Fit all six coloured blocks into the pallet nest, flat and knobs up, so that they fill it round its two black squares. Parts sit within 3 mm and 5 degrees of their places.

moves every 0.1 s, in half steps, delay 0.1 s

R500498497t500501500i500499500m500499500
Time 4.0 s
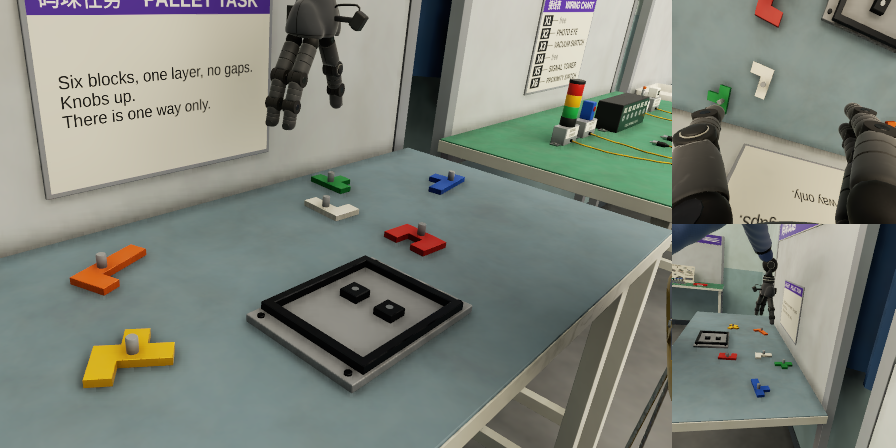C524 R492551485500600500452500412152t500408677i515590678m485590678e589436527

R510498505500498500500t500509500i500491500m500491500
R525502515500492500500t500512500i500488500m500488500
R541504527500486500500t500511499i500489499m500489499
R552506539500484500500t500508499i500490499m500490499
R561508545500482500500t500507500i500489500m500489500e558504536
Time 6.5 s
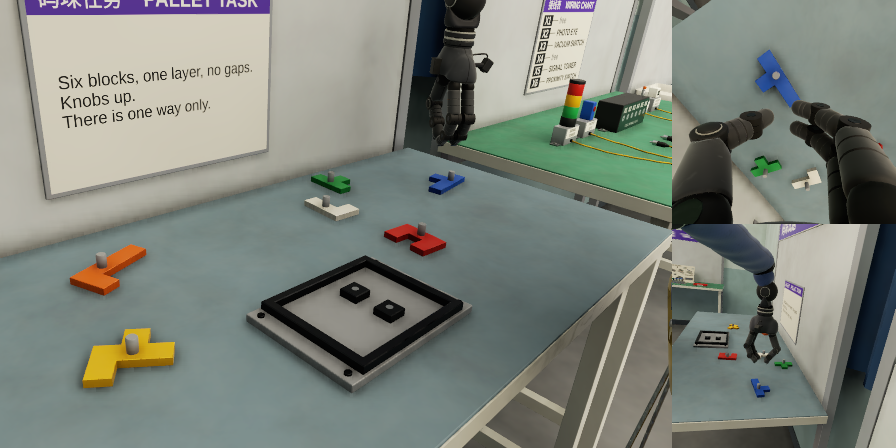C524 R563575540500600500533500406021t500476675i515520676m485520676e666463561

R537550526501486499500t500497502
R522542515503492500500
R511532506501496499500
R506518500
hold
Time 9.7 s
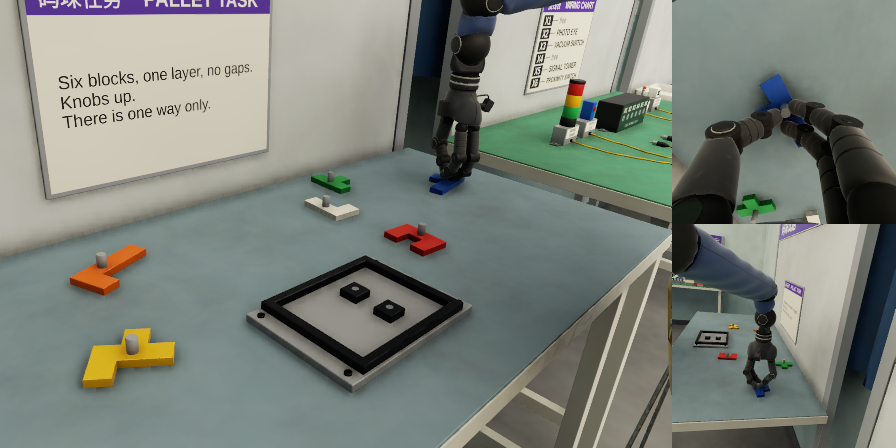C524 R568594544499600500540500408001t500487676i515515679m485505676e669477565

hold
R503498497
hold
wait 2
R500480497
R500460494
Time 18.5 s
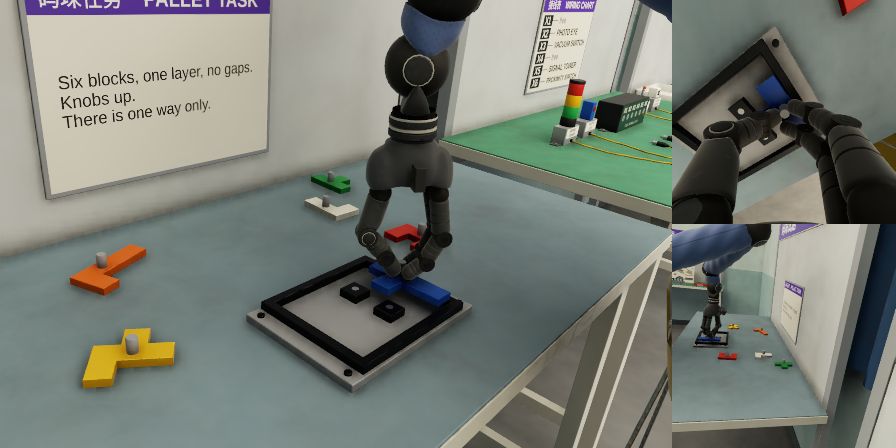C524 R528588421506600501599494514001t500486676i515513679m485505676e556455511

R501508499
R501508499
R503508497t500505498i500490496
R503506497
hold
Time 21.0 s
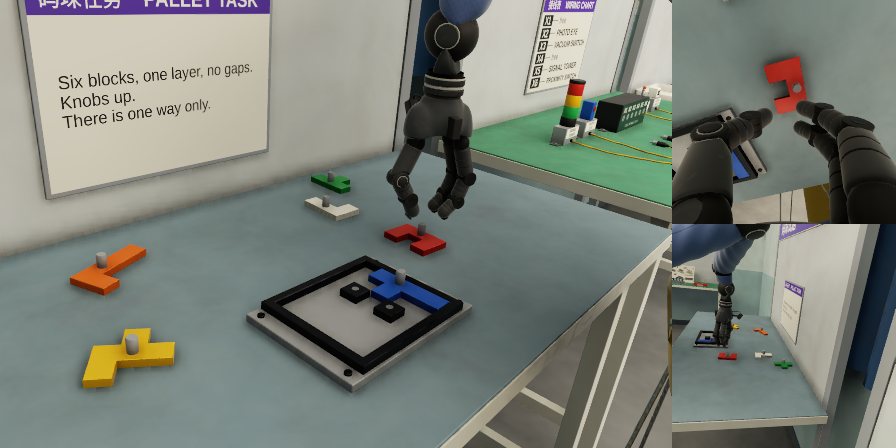C524 R542583465500600499591500541029t500473676i515525678m485525678e598453544

R508530523503494500500e513526520
R501520507e501518510
R501510499e498512507
Re501506504
hold
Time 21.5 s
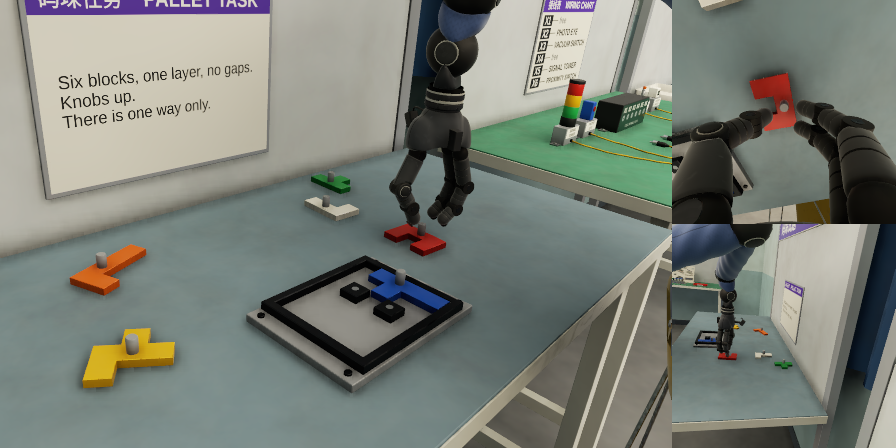C524 R544589470500600500590500544029t500473676i515525678m485525678e602458548

hold
R500506497t500504500i500495500m500495500
R500516497
R500522497499500499500i500495500
R500520497t500504500i500495500m500495500
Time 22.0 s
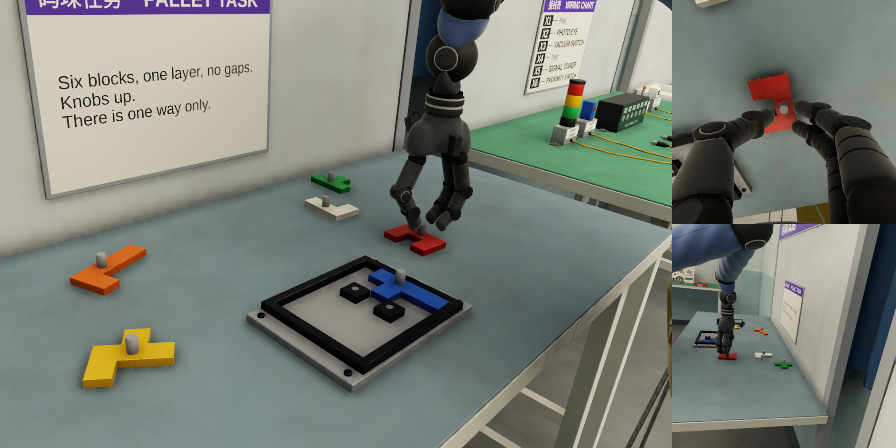C524 R544592470500600500590499544021t500477676i515520678m485520678e601461549

R501512499t500504500i500495500m500495500
R501506499i500495500m500495500
Rt500504500i500495500m500495500
Rt500504500i500495500m500495500
Ri500495500m500495500
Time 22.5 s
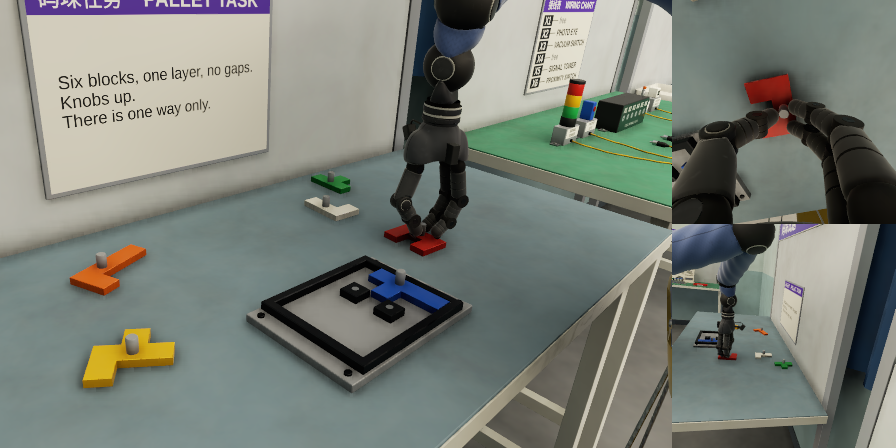C524 R544594470501600500590500544008t500483676i515514678m485513678e600462549

Rt500501501i500499500m500495500
Rt500499500m500495500
Rt500502500i500497499m500499500
Rt500505498i500494498m500499499
Rt500508497i500492497m500497498
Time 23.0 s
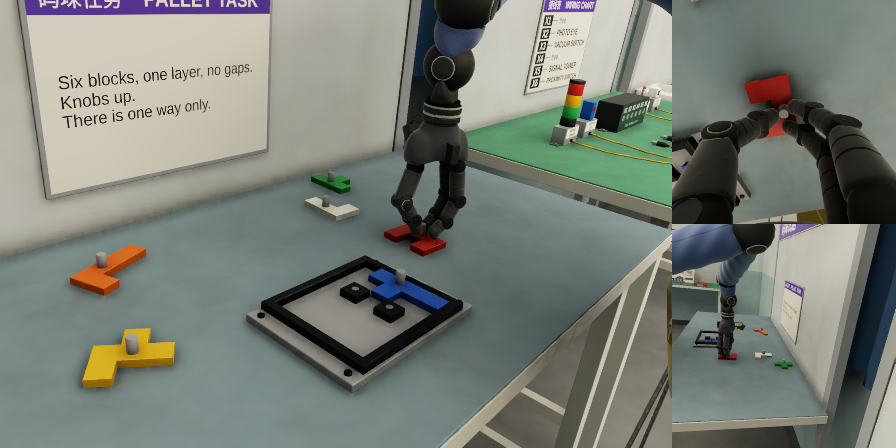C524 R544594470501600500590500544005t500483677i515513679m485509678e600462549

hold
Rt500507497i500492497m500497498
Rm500498499
hold
R502494496
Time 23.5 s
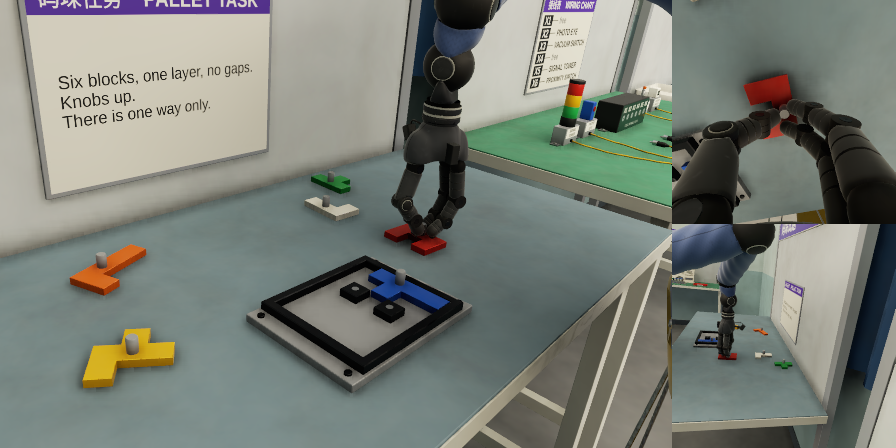C524 R544594470501600500590500544001t500485676i515513678m485505676e600462549

R502478496
R499460496500502500500e520478501
R491442484499518501500e516464491
R483436470500536500500
R472450455500554500500
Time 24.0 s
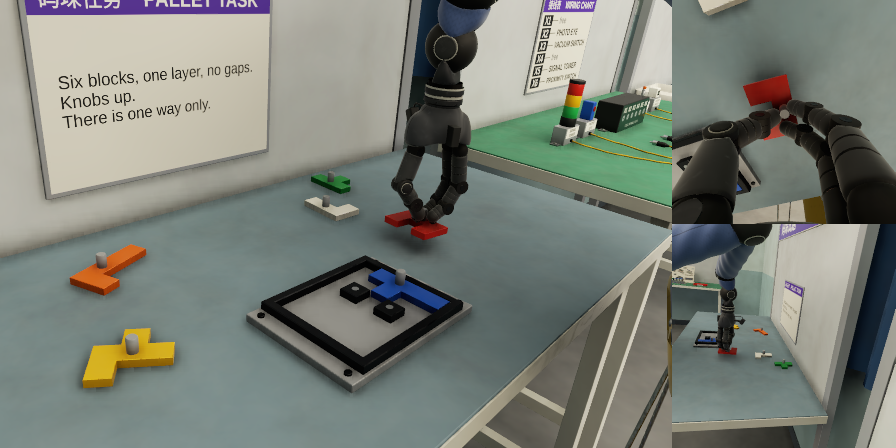C524 R543585468500600499593500536001t500485676i515513678m485505676e602457548

R463468445500568500500
R461486440499576499500e446492465
R461492440500578500500e442496464
R463494439500578500500e442504467
R463496439499578501500e445506467
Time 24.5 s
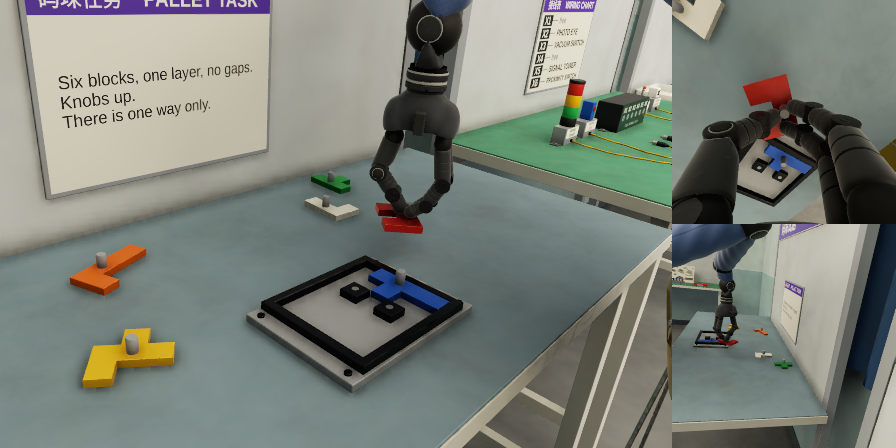C524 R532579452500600500593500464001t500485676i515513678m485505676e586452536

R461498440499578501500e446506465
R461498440497578500500e446510462
R461498440497576500500
R463498439499576501500
R463496439500576500500
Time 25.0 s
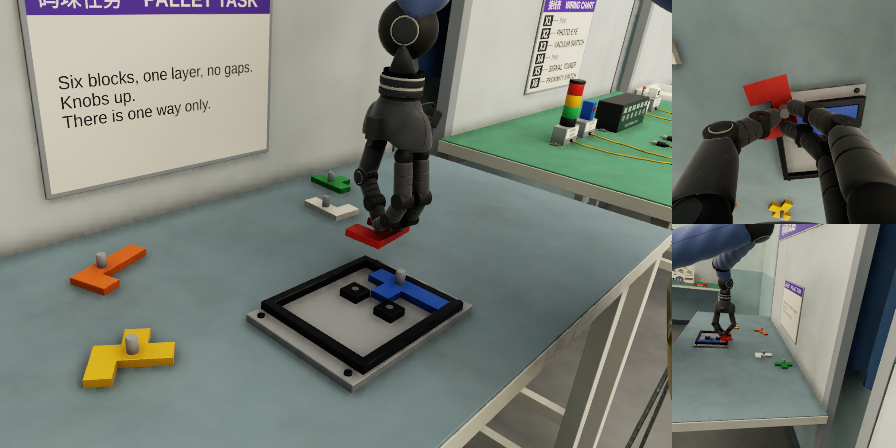C524 R522580439500600499553499415001t500485676i515513678m485505676e573453527

R461496440500578500500e451512461
R461496440499578501500e454512459
R464498441497576500500e456516461
R461498440497578500500
R461498440497578500500
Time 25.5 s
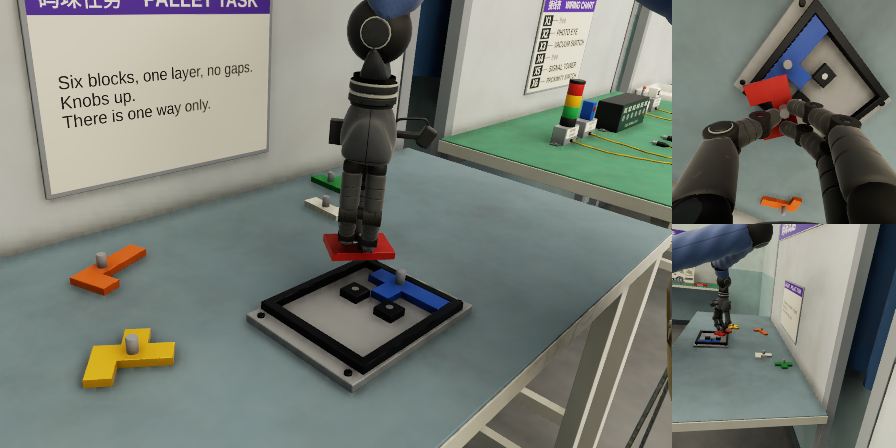C524 R511579423500600499484499401001t500485676i515513678m485505676e559456516

R463498439500578500500
R463496442500576500500e458518454
R464498443499572501500e464510455
R468502448497566500500e474486448
R473512456497552500500e476490454
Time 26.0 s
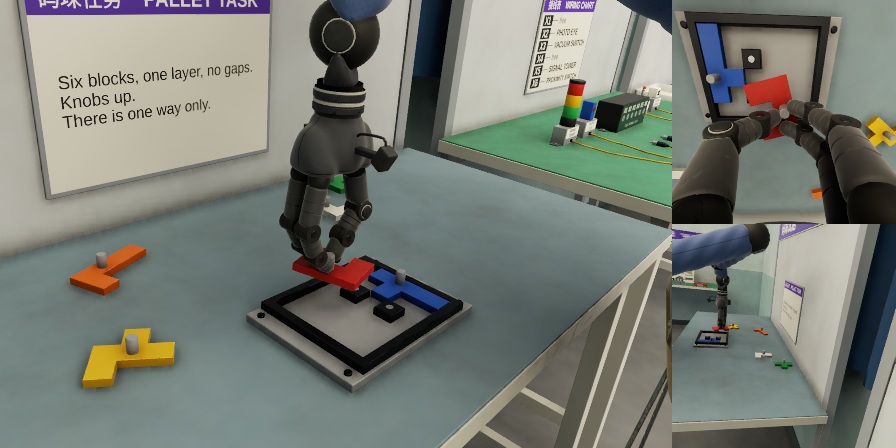C524 R500580407499600498420499439001t500485676i515513678m485505676e546459500

R479520465499536501500e476512468
R487526480499518501500
R496524490500506500500
R502514496
hold
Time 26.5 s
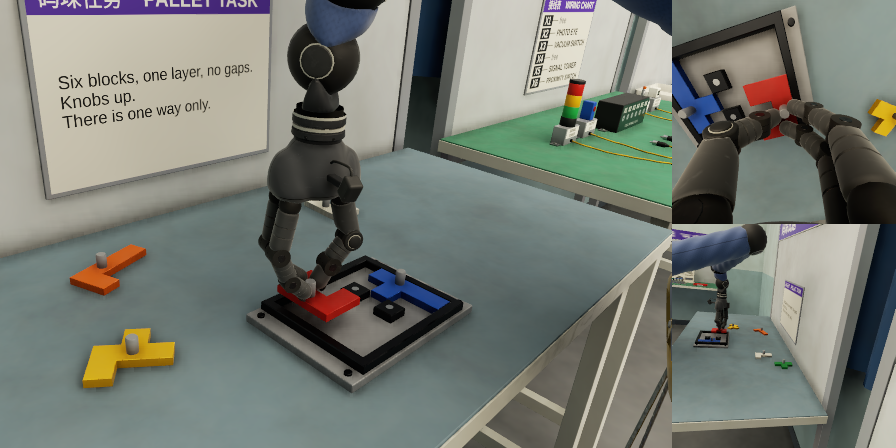C524 R496586402499600498411499454001t500485676i515513678m485505676e541462495

hold
R500498497
R500502497497498503500
R501506499494496505500
R503506500
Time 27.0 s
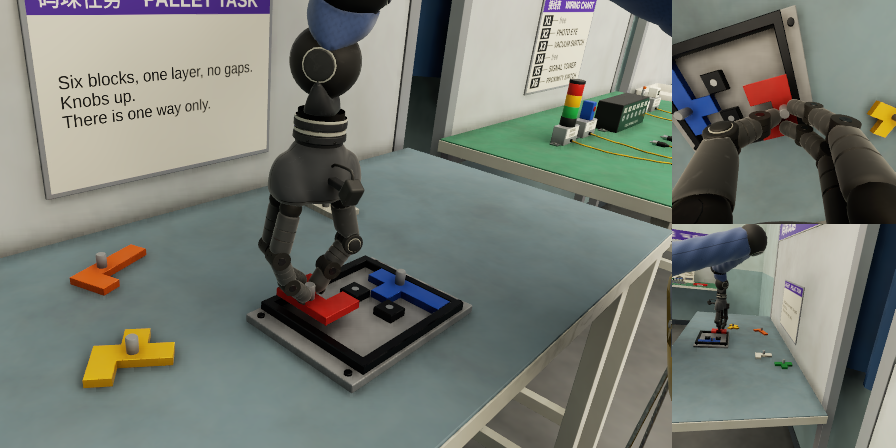C524 R496586402498600497412497453001t500485676i515513678m485505676e541463496

R501506499499498501500
R502508496
R502510496
R500508497
R499508499
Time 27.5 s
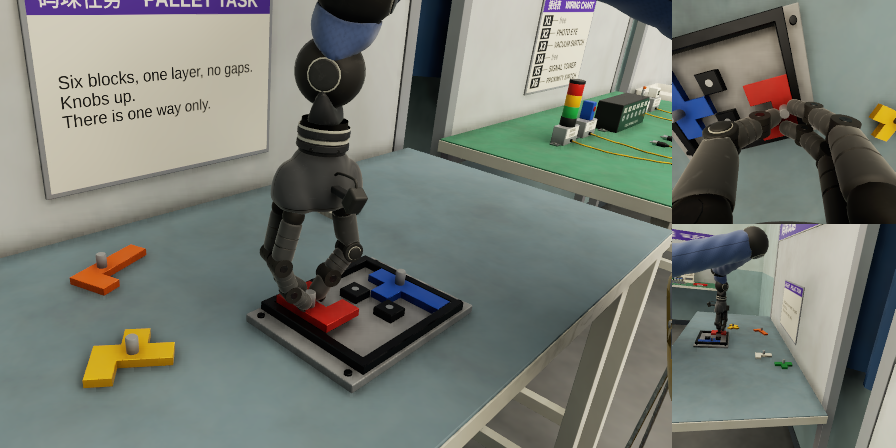C524 R497589402497600496412495452001t500485676i515513678m485505676e541465498

R499508499
R500508497
R500504497
hold
hold
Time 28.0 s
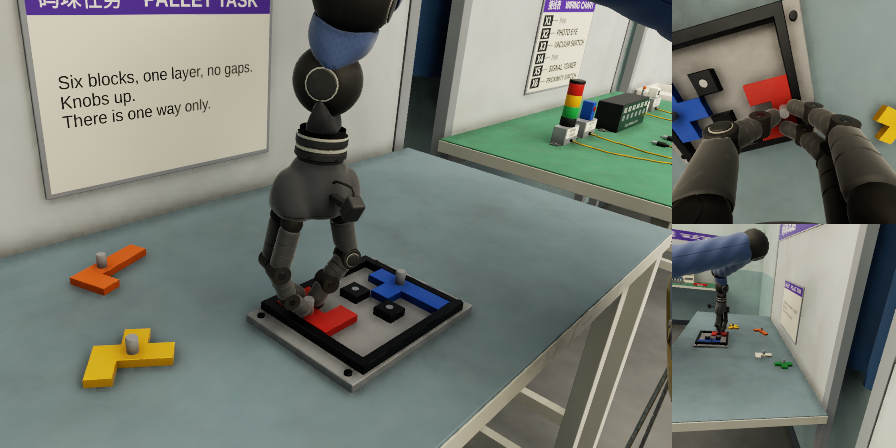C524 R496591402497600496412495452001t500485676i515513678m485505676e541467498

R501500499t500504498i500493497
Rt500501499i500498499
R500498497t500499500i500501500m500501500
R500494497t500498500i500502500m500503500
R500480497t500497500i500503500m500504500
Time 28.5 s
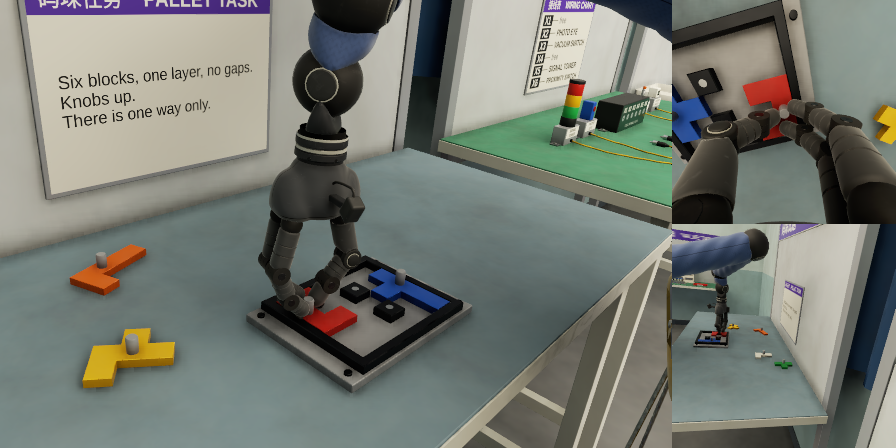C524 R496591402497600496412495452003t500484676i515514679m485505676e541467498

R497464500t500496500i500504500m500505500e511476500
R474454507501504499500t500490501i500511500m500515502e510472496
R444454516500510497500t500493501i500509500m500515502e506480495
R413472526500514497500m500513502e496496490
R391490535501516499500t500498500e485508481
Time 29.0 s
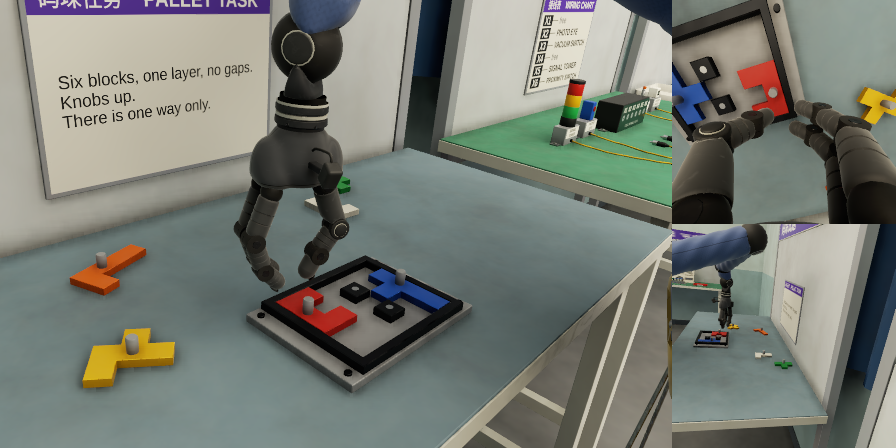C524 R488582405498600496410496456024t500475677i515524679m485520677e543462497

R385500538503518500500t500499500e479512471
R384498539503518500500
R384498539503518500500
R384498539503518500500m500501500e467524452
R384500539503518500500e464520441
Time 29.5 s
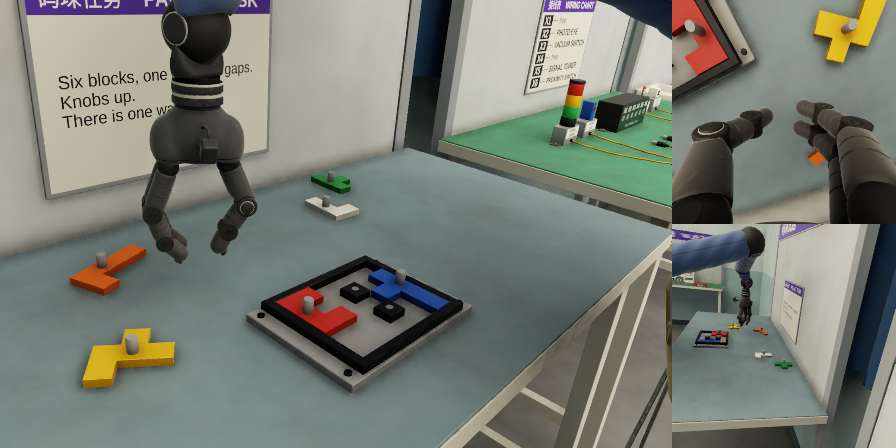C524 R454582418500600497404499473028t500474677i515525679m485524678e535466487

R385500538504518502500e462524432
R391502535504518502500e462530429
R404506532504516502500e463534428
R424516527504512502500
R447528516503508503500
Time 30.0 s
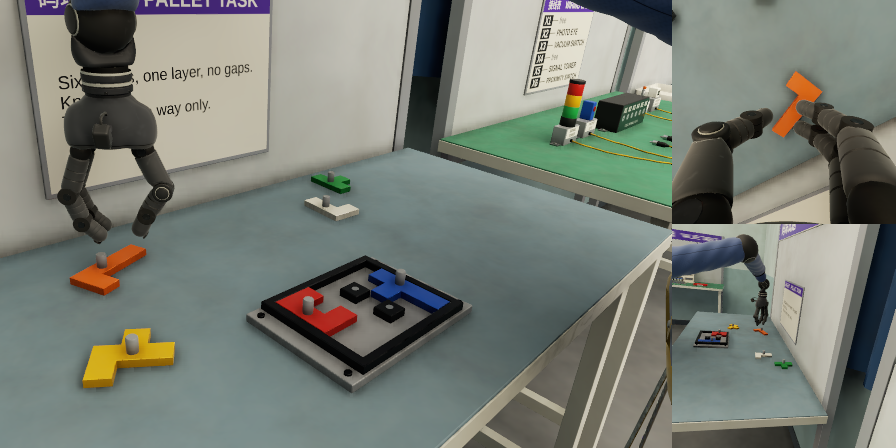C524 R429583427501600499401501487029t500474677i515525679m485525678e528470473

R471530507503504503500
R490526501
R499514499
hold
hold
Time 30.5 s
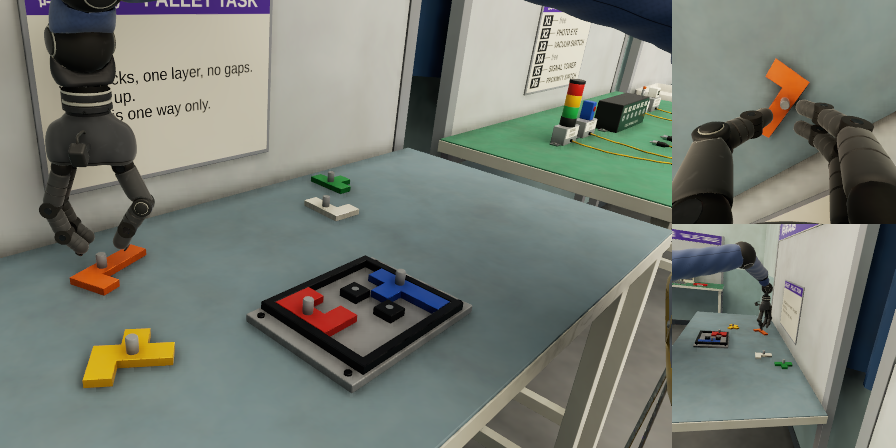C524 R423589429501600500401501489029t500474677i515525679m485525678e524477467

hold
hold
hold
R503500500
hold
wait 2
